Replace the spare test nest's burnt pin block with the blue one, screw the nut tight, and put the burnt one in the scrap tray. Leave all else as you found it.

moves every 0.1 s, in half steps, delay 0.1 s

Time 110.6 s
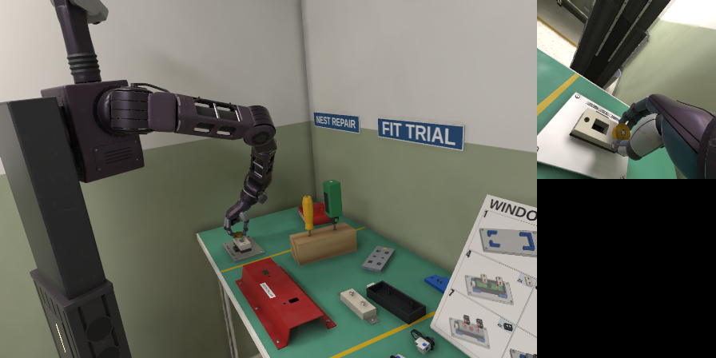C516 R460622525499600500403499474023t514520604i521556605m505555605r492535548l482535543e487530488

R499502502501384498500
R498502503500384500500
R498502503498384499500
R498500503499382497500
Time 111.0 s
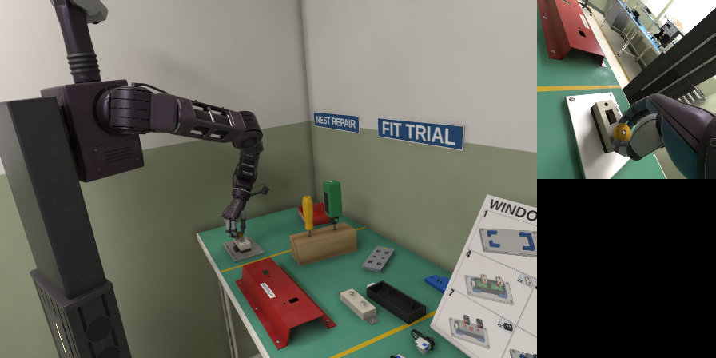C516 R460622525499600500451500413023t513521604i521556605m505556605r492535547l482535543e478533499

R496500502501384498500
R496502502500384500500
R496502502500382500500
R496502502500384500500e488484516
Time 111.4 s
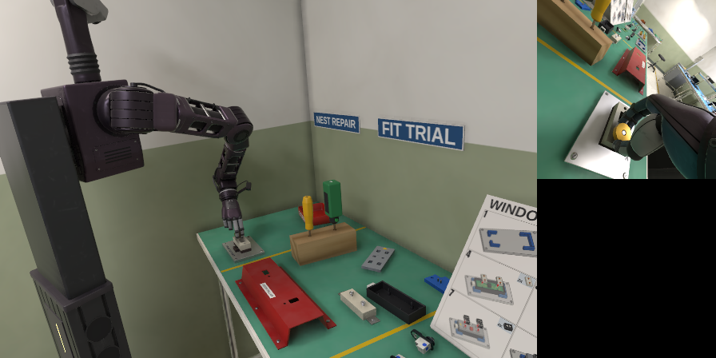C516 R461622525500600500529500404023t513521604i521556605m505556605r492535547l482535543e471530508

R497500501500384500500e501492503
R497502501500384500500e506490499
R497502501501382498500
R496500500501384498500e510488495
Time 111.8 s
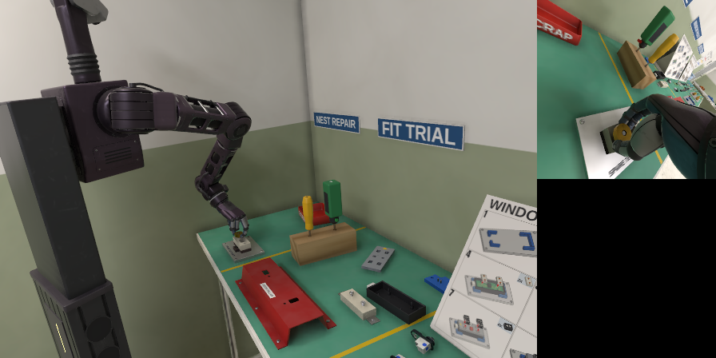C516 R461622525500600500589500455022t512521604i521555605m505556605r492535547l482535543e470527510

R496500500500392500500e530500474
R496502500499410502500e542512460
R496502500502438501500e534512465
R496502500502468501500t502519495i498491498r499501499
